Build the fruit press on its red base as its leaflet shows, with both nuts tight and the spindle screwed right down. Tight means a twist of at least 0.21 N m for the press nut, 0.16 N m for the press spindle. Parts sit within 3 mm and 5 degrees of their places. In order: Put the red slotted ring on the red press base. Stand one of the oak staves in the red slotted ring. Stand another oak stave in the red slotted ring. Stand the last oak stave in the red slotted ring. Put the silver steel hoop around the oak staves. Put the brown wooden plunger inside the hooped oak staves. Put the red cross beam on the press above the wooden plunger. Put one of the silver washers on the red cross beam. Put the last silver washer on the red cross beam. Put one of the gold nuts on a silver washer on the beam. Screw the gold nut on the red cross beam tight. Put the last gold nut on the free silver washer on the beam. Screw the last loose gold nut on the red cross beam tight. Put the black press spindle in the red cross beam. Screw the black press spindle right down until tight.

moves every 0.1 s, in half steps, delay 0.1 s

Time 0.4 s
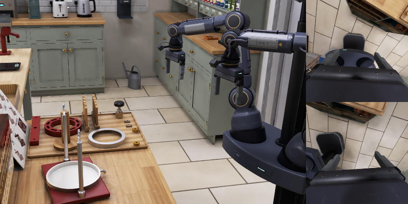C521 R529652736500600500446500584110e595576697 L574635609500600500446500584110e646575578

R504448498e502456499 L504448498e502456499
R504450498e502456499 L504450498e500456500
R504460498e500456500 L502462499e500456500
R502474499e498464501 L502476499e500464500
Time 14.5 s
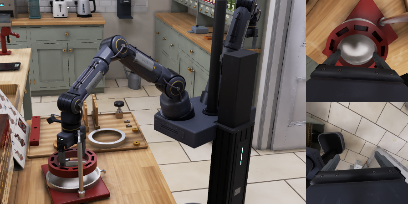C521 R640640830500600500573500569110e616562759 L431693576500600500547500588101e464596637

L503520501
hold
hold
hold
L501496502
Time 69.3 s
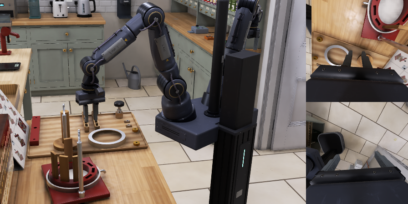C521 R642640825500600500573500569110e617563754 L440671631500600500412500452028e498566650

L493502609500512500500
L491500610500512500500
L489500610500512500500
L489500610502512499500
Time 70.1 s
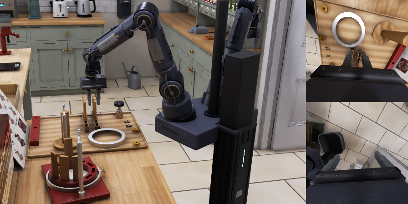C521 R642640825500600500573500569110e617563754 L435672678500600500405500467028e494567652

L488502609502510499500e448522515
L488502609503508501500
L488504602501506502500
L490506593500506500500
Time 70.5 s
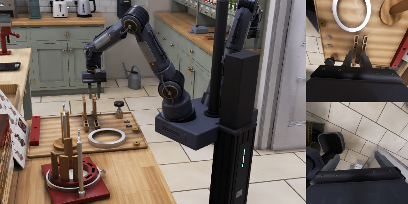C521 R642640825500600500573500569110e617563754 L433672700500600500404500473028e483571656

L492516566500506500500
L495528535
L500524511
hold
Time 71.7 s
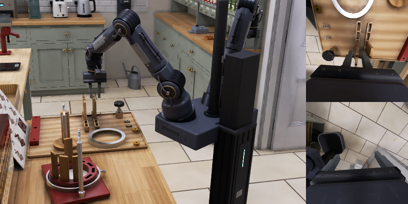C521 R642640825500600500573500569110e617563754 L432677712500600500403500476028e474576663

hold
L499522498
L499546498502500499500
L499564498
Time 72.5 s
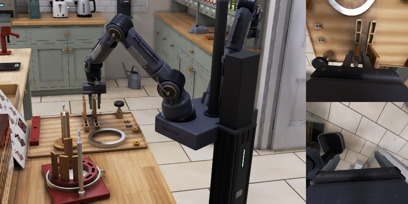C521 R642640825500600500573500569110e617563754 L431693712501600500403501476028e467581666

hold
hold
L502498499500500500472
hold
hold
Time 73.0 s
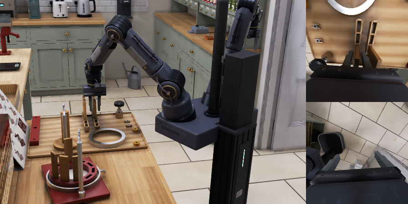C521 R642640825500600500573500569110e617563754 L431694712500600500403500476028e465582666

L501498497
hold
hold
hold
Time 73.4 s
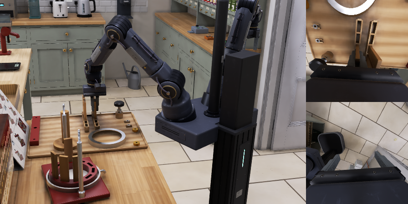C521 R642640825500600500573500569110e617563754 L431694712501600500403501476009e465582666

hold
L502472499
L500442496
L497414486
L493404473
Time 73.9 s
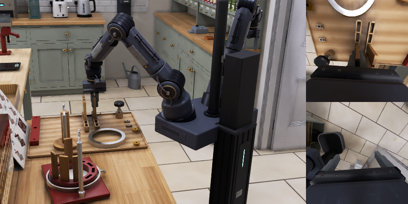C521 R642640825500600500573500569110e617563754 L431687712500600500403500476009e468580665

L484412446500502500500
L477426423
L473440407500502500500
L472446404
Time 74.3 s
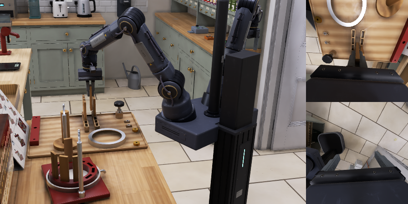C521 R642640825500600500573500569110e617563754 L427669700500600501403500477009e479573658

L473452401500502500500
L474454400499504498500
L476454398
L476456400498502501500
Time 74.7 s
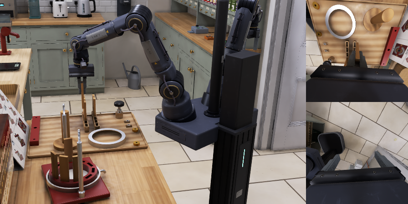C521 R642640825500600500573500569110e617563754 L421659679501600501402501480009e487570653

L477458395499504503500
L479460396
L483462395500502500500
L484466392500504500500
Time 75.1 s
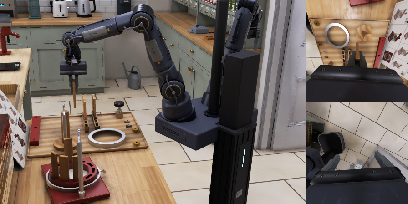C521 R642640825500600500573500569110e617563754 L416651658500600501402500482009e491568651

L485470394
L485472389498504501500e485512480
L490474390
L491478389500502500500
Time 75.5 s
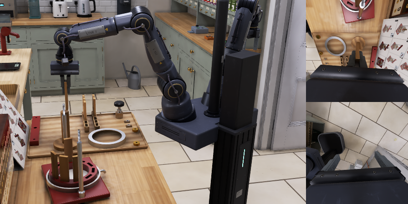C521 R642640825500600500573500569110e617563754 L413644636500600500401500484009e489570648

L494480390500504500500
L495484387
L498488389498504501500
L501490385
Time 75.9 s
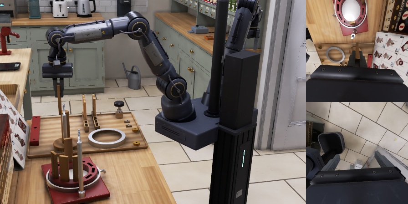C521 R642640825500600500573500569110e617563754 L411641613500600501401500486009e484574643

L503494386500502500500
L505500390500502500500
L504518394
L506538403498502501500
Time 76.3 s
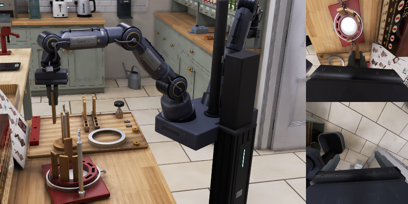C521 R642640825500600500573500569110e617563754 L412640589500600501401500489009e477583635

L504568425
L503590449498502501500
L503604475
L501608491e498518484
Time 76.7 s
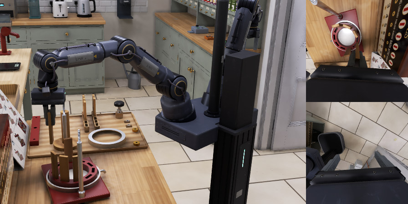C521 R642640825500600500573500569110e617563754 L412656575500600500401500490009e472594626

L500600500
L503590501500500500500
L501570502
L501548502
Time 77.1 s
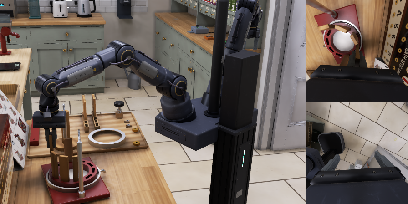C521 R642640825500600500573500569110e617563754 L412676574500600500401500490009e471598623

L501522502
hold
hold
hold
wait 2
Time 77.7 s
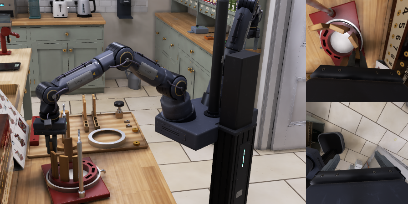C521 R642640825500600500573500569110e617563754 L412681574500600500401500490009e470600622

L502498504
hold
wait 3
L503502501
L501508502
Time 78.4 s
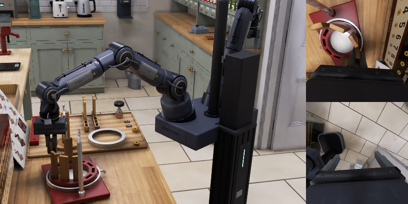C521 R642640825500600500573500569110e617563754 L412681575500600500401500490009e470600622

L501510502
L500510500
L500510500
L501510502
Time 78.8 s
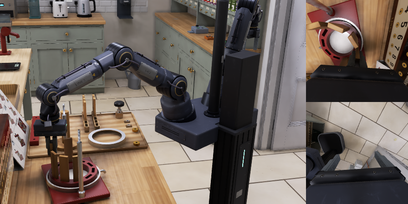C521 R642640825500600500573500569110e617563754 L412683575500600500401500490009e470600622

L503510501
L503510501
L502510499
L502510499
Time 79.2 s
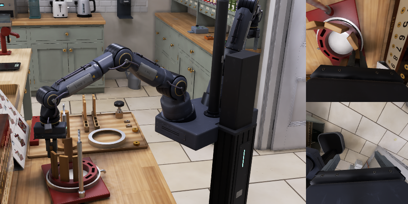C521 R642640825500600500573500569110e617563754 L412686575500600500401500490009e469601622

L502510499
L503510501
L503508501
L503504501
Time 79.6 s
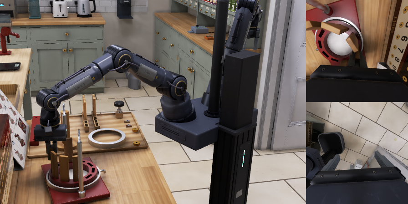C521 R642640825500600500573500569110e617563754 L412688575500600500401500490009e469602622

hold
hold
L503502501500500500515
hold
hold
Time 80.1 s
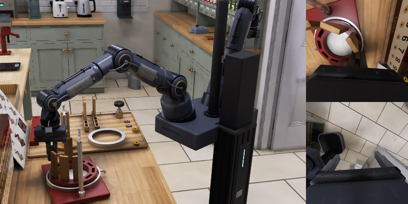C521 R642640825500600500573500569110e617563754 L412688575499600500401499490009e469602622

L500500500
hold
hold
L503486501
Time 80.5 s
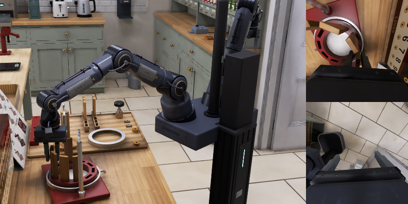C521 R642640825500600500573500569110e617563754 L412689575500600500401500490024e469603621

L503460501
L501430502
L499404503
L497394514
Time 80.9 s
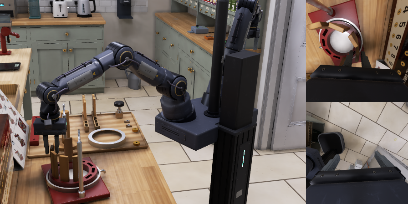C521 R642640825500600500573500569110e617563754 L412676575500600500401500490024e470598624

L492394533503498501500
L484412561504498500500
L475450586506498500500
L469480603506498500500
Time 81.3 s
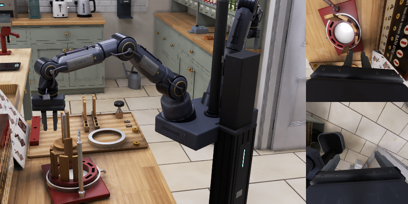C521 R642640825500600500573500569110e617563754 L409659584499600502401499489024e472592628

L470500612508496499500
L474508612509496501500e505476528
L477512613507496501500e508476525
L483512613507496501504
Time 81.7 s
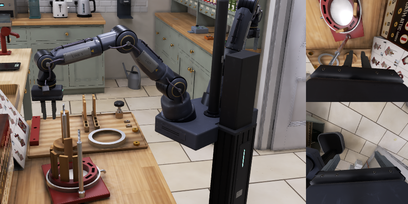C521 R642640825500600500573500569110e617563754 L403660607499600507401500486024e473586636

L487510616509496501500
L493512615510496503500
L496512618510496503500
L502512616510496503500
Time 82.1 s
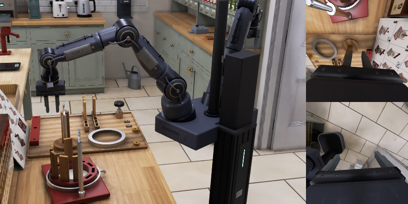C521 R642640825500600500573500569110e617562754 L401663631498599513401500484028e474582641

L507512618510496503500
L512510614509496501500
L515510611509496501500
L518512614510498503500
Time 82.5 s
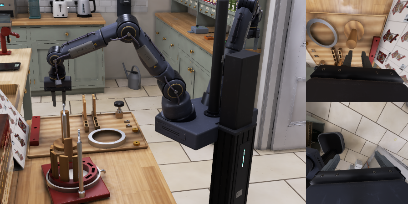C521 R642640825500600500573500569110e617562754 L402665656496598519402500480028e476578646

L525512613508498503500
L529510613507496501500
L532510610509496501500
L536510609509496501500e505494511
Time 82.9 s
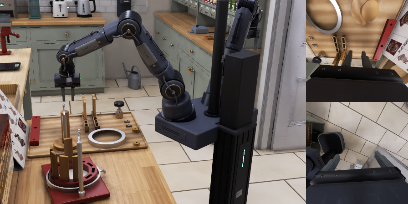C521 R642640825500600500573500569110e617562754 L407668680495597524402500478028e478575651

L539510607507496501500
L540512604505498502500
L539514594505498502500
L534522577
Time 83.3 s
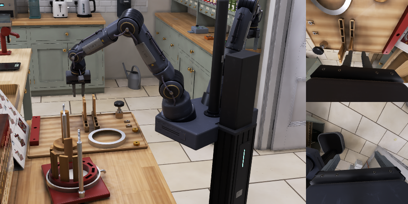C521 R642640825500600500573500569110e617562754 L415671702493596528403500476028e479574654

L521530546504500500500
L510528520
L504518505
hold
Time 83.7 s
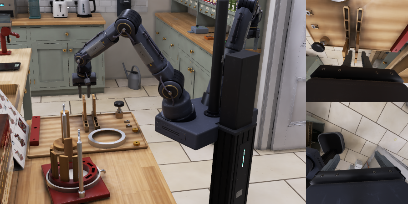C521 R642640825500600500573500569110e617562754 L419676711493595530403500476028e476575657

hold
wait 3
L500498496
hold
hold
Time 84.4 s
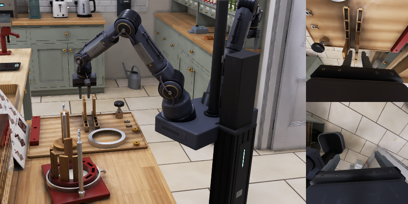C521 R642640825500600500573500569110e617562754 L419677710493595530403500476028e476575657

hold
L501516497
L501532497
L501544497
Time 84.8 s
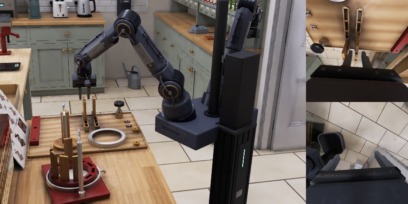C521 R642640825500600500573500569110e617562754 L419679710493595530403500476028e475575657

L502542499
L502536499
L501524497
L501512497
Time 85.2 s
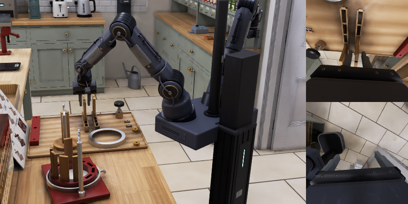C521 R642640825500600500573500569110e617562754 L419687711493595530403500476028e471579659

hold
hold
L501498497498500501472
hold
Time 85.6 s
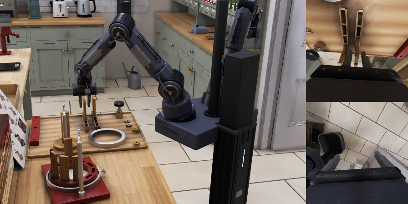C521 R642640825500600500573500569110e617562754 L419688710493595530403500476028e470579659

L502498499500500500500
hold
hold
hold
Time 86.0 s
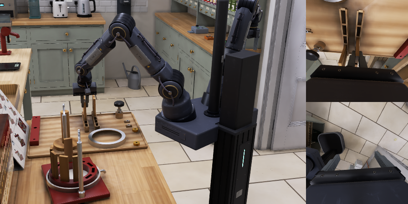C521 R642640825500600500573500569110e617562754 L419688710493595530403500476009e470579659

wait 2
L501470497
L498440496e529480486
L491416482500502500500
L478414462500506500500
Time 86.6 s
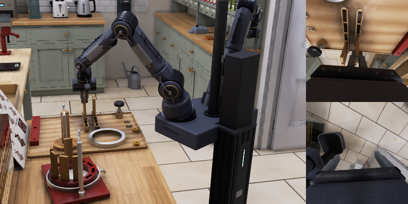C521 R642640825500600500573500569110e617562754 L418680710493595530403500476009e473577658

L459438437500510500500
L446468416500514500500
L442488405500516500500
L444494400500518500500
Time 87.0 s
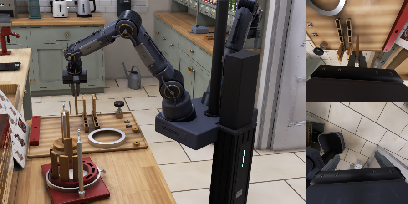C521 R642640825500600500573500569110e617563754 L409669696495595530401500484009e477575654

L450494393500518500500
L455494391500520500500
L464492390500520500500e476534467
L471494391500520500500e477536464
